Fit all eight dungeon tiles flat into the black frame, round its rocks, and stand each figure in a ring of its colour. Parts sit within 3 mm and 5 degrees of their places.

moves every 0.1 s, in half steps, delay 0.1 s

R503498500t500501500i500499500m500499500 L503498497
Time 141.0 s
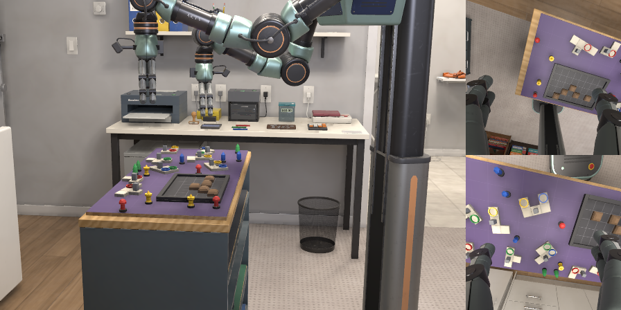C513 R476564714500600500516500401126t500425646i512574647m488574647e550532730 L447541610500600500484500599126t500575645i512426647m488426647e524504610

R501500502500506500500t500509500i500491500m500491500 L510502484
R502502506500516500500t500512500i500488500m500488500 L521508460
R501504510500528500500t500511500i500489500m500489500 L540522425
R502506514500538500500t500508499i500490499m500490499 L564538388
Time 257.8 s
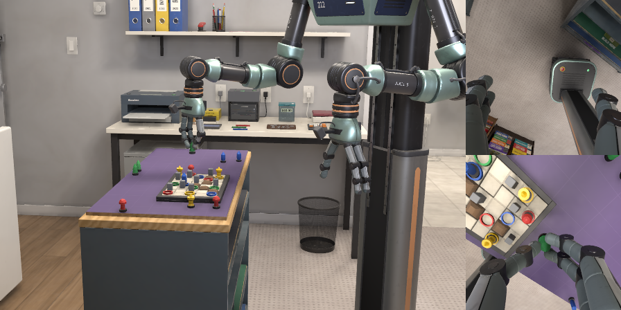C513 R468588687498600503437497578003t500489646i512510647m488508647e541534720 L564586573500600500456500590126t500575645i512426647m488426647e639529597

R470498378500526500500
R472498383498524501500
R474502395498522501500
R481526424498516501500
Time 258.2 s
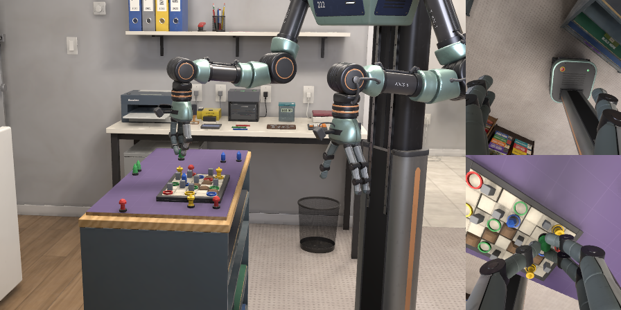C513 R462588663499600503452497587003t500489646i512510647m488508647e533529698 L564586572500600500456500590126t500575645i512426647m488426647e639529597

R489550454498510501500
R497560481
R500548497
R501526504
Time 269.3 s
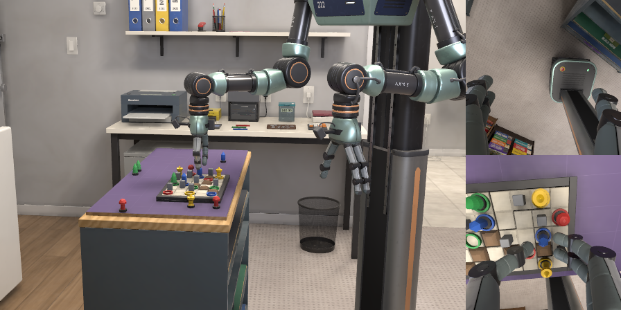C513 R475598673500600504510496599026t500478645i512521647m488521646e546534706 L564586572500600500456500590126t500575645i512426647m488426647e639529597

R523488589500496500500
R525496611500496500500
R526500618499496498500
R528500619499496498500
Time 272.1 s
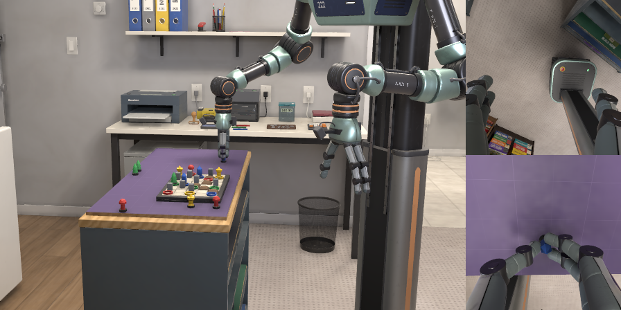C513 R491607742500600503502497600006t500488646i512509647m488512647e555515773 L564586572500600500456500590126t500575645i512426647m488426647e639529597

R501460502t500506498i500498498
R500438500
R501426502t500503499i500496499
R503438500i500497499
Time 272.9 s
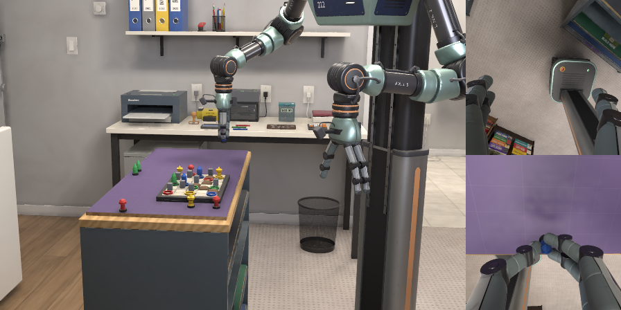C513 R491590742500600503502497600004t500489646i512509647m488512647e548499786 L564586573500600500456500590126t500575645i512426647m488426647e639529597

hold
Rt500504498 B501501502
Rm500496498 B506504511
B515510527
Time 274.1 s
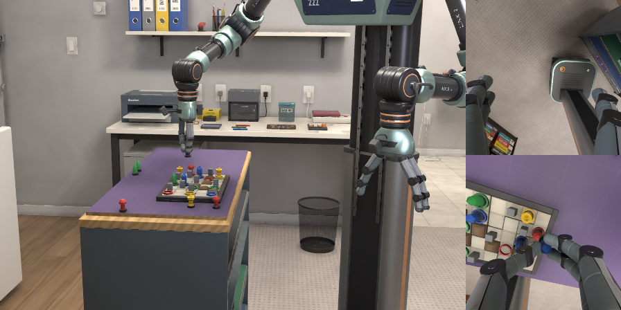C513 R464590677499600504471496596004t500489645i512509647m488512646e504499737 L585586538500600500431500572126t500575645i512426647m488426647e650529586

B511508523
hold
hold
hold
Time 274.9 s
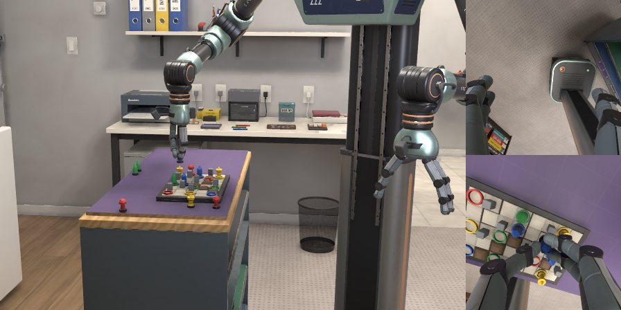C513 R461590662499600503463497593004t500489645i512509647m488512646e497499724 L592585533500600500425500567126t500575645i512426647m488426647e653529584

hold
hold
hold
R512492487
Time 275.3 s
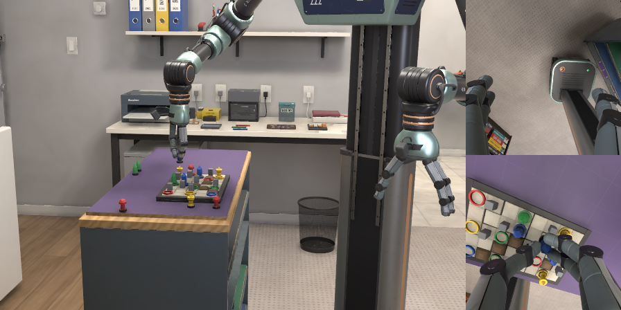C513 R461590662499600503463497593004t500489645i512509647m488512646e497499724 L592586532500600500425500567126t500575645i512426647m488426647e653529584

R525488468
R542490439500502500500
R559494416500504500500
R570498401
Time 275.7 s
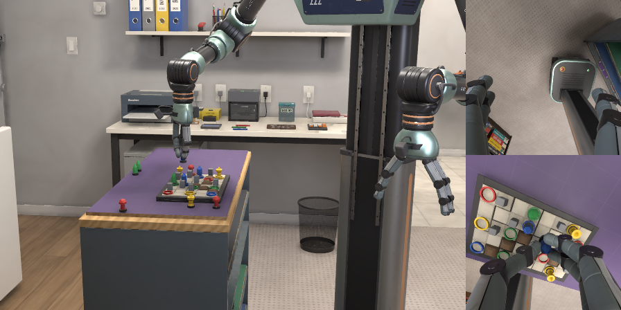C513 R465589656499600503464497593004t500489645i512509647m488512646e502506721 L592586533500600500425500567126t500575645i512426647m488426647e653529584

R570504401501502502500
R570526404500504500500
R562548413500504500500
R550556432
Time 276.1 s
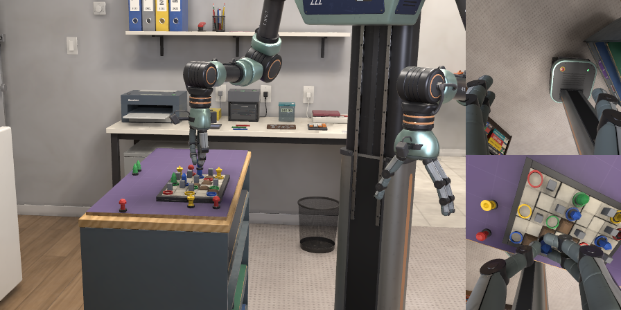C513 R479590636499600503466496594004t500489645i512509647m488512646e526529699 L593586533500600500425500567126t500575645i512426647m488426647e653529584

R533550455
R515534481
hold
hold
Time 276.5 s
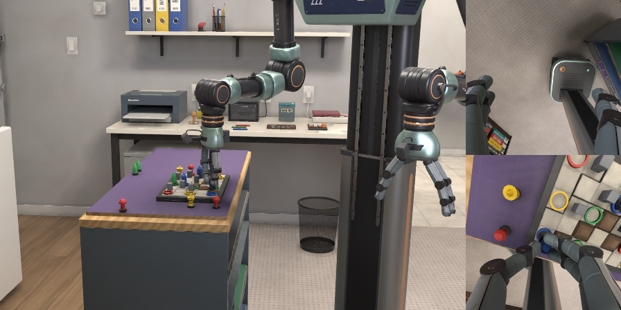C513 R487601625499600504467496594004t500489645i512509647m488512646e539534683 L593586532500600500425500567126t500575645i512426647m488426647e653529584

hold
R501502502
R500506500
R500510500
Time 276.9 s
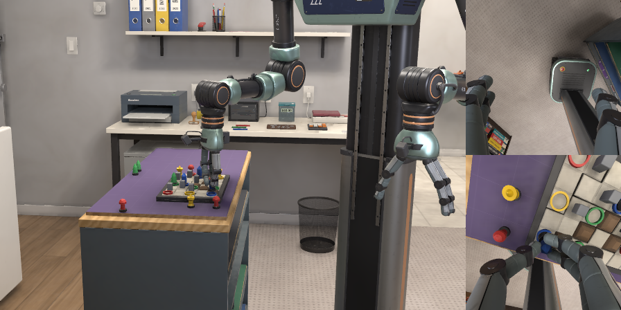C513 R486601625499600503467496594004t500489645i512509647m488512646e539534683 L593586533500600500425500567126t500575645i512426647m488426647e653529584

R500510503
R500508503
R500506503
R501504502
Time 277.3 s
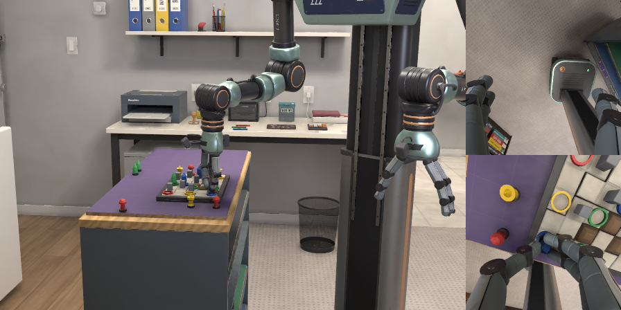C513 R486603625499600503467496594004t500489645i512509647m488512646e539534683 L593586532500600500425500567126t500575645i512426647m488426647e653529584

hold
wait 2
Rt500502499i500499499m500498499
Rt500501500i500499500m500499500
R500498503t500498500i500502500m500502500
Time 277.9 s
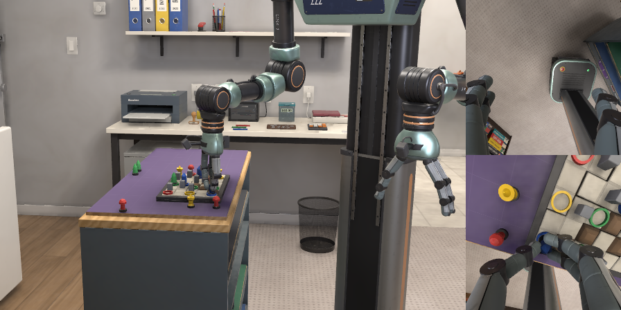C513 R486604625499600503467496594004t500489645i512509647m488512646e539534683 L593586532500600500425500567126t500575645i512426647m488426647e653529584

Rt500497500i500503500m500503500
Rt500496500i500504500m500504500
Rt500492500i500511500m500508500
Rt500492500i500513500m500511500
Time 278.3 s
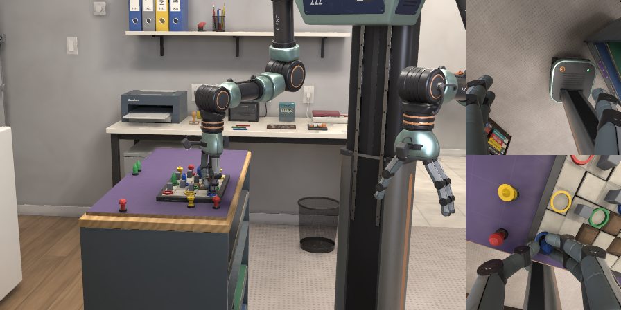C513 R486604626499600503467496594011t500486646i512512647m488515646e538534683 L593586532500600500425500567126t500575645i512426647m488426647e653529584

Ri500509500m500506500
Ri500503500m500501500
hold
R501496502t500499500
R501490502
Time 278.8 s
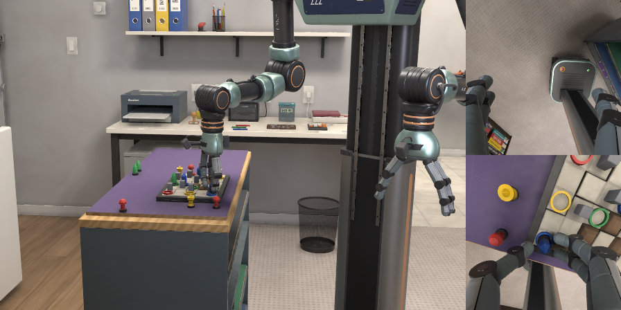C513 R486604626499600503467496594026t500478646i512521647m488522646e539534683 L593586532500600500425500567126t500575645i512426647m488426647e653529584

R501478502
R500462500
R502458490
R506466473
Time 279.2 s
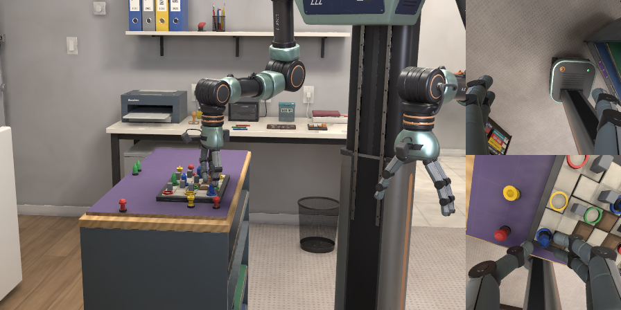C513 R486598625499600503467497594026t500478646i512521647m488521646e539533684 L593586532500600500425500567126t500575645i512426647m488426647e653529584

R512484450
R516502430500502500500
R517516429
R515528444
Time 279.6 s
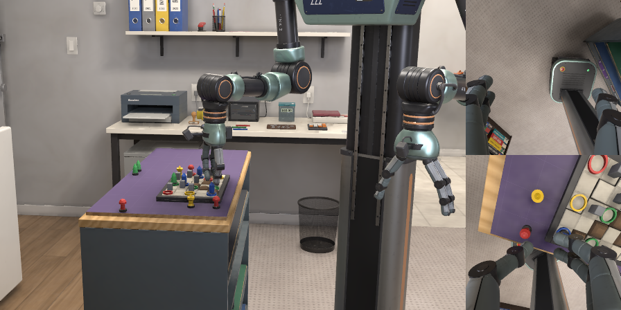C513 R488596614499600503468497595026t500478646i512521647m488521646e542535673 L593586532500600500425500567126t500575645i512426647m488426647e653529584

R508528469
R502516490
R500502500
hold
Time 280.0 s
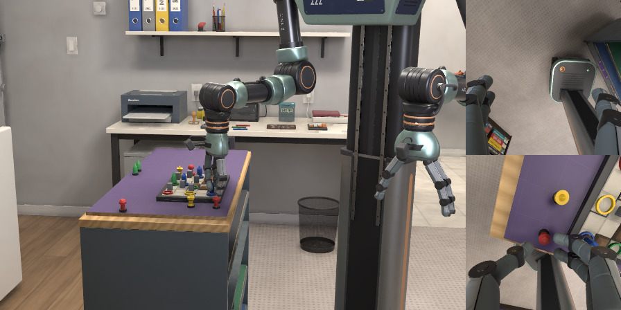C513 R490601608499600504468496595026t500478646i512521647m488521646e544535665 L593586532500600500425500567126t500575645i512426647m488426647e653529584

hold
R501516502t500505500i500495500m500495500
R501534502497498500500
R501534502t500505500i500495500
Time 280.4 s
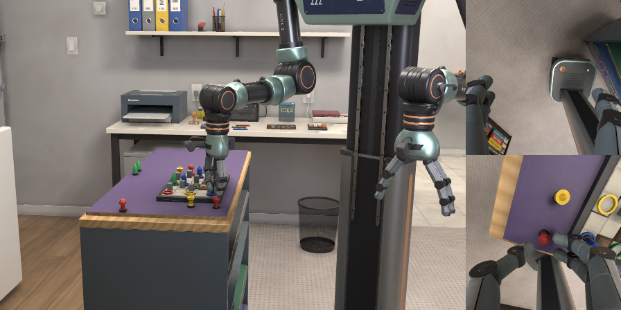C513 R490603608499600503468497595022t500480646i512519647m488519646e544535665 L593586532500600500425500567126t500575645i512426647m488426647e653529584

R500522503t500505500i500495500m500495500
R500512503500500500500t500505500i500495500m500495500
Rt500505500i500495500m500495500
Rt500501500i500498500m500501500
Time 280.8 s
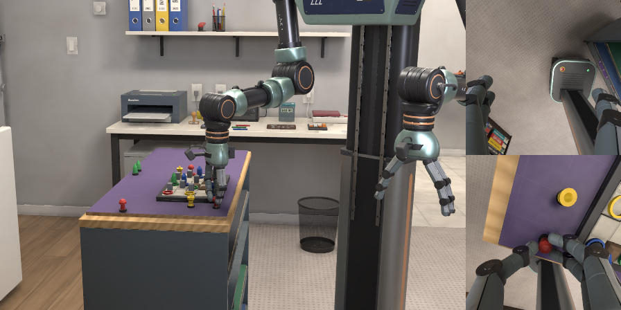C513 R490607608499600502467497594012t500485646i512514647m488514647e543535665 L593586532500600500425500567126t500575645i512426647m488426647e653529584

Rt500504498i500498499m500498499
R501494502t500505497i500497498m500497498
R501484504t500505498m500496499
R499466508500498500500t500504499
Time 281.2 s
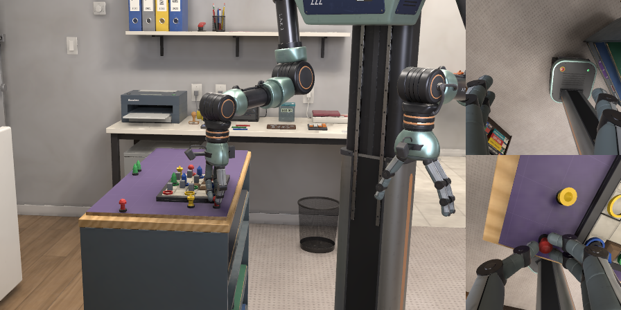C513 R490607608499600502467497594011t500486645i512514647m488514646e543535665 L593586532500600500425500567126t500575645i512426647m488426647e653529584

R497450518500494500500i500497499
R493432549500486500500
R489426581500476500500
R486448611500466500500
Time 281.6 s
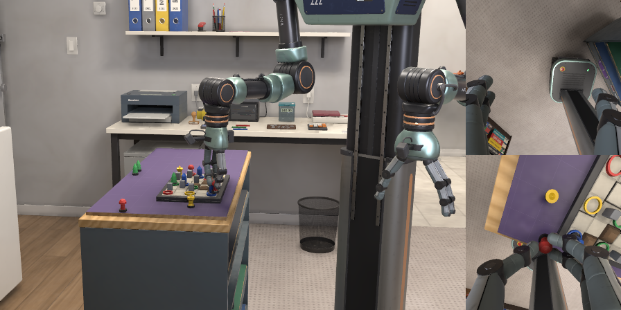C513 R489596615499600502461497592011t500486646i512514646m488514647e544535669 L593586532500600500425500567126t500575645i512426647m488426647e653529584

R485478622500462500500
R482496628500462500500t500505498i500496499m500496498
R482500625500462500500
R482500622500462500500
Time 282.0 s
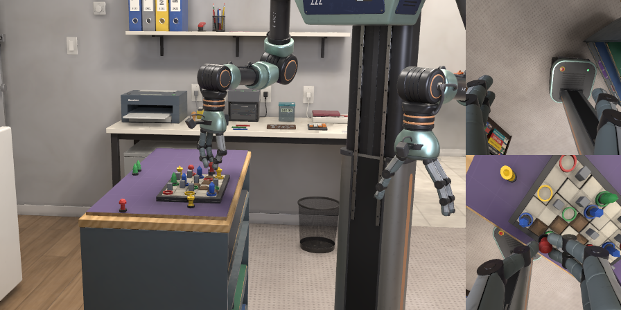C513 R486591639498600502438497578010t500486646i512513646m488514646e534529699 L593586533500600500425500567126t500575645i512426647m488426647e653529584

R484500612500464500500m500496499
R487514594500470500500
R491532569500478500500
R494544542501486502500
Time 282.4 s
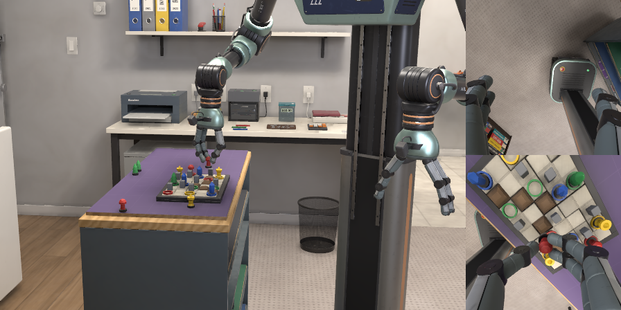C513 R483593661497600501421497562010t500486646i512513647m488514647e516507726 L592586533500600500425500567126t500575645i512426647m488426647e653529584

R499546517
R501532502
R502512499
hold
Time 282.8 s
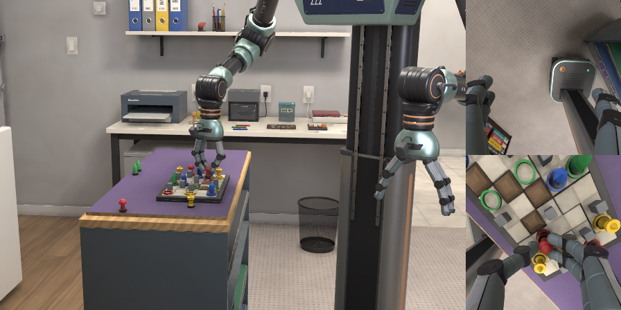C513 R482601664497600501419497558010t500486646i512513647m488514647e519508726 L593586533500600500425500567126t500575645i512426647m488426647e653529584

hold
R501502502
R503504500
R503506500
